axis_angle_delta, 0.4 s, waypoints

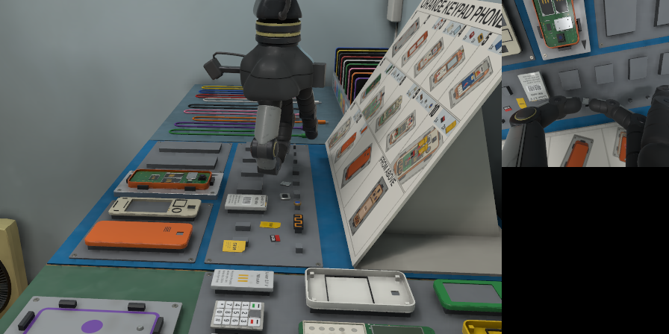R 851 -74 31, 0 4 -100, 21 98 4, 11, tips 0 -18 158, 30 122 160, 0 16 160, -30 125 157. Camera 866 -776 293, -7 93 -35, 100 7 0

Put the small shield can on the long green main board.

position: 1.2 0.1 0.0; rotation: 0.13 -0.44 -0.89 1.7; thumb: 0.0 0.0 0.0; index: 0.0 0.4 -0.4; middle: 0.0 -0.1 0.0; ring: 0.0 0.0 0.0
